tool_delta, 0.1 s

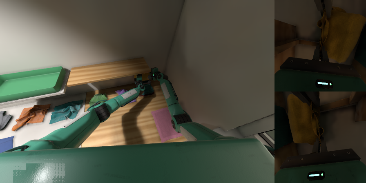R 122 598 732, -43 33 84, -15 -94 29, 5. L 13 601 697, -5 0 100, 0 100 0, 6. Base. Head -3 52. Camera 791, 0 79 62, 100 0 0

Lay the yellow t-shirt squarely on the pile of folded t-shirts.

R499486510498500500497 L501510501498500500497 B500500500
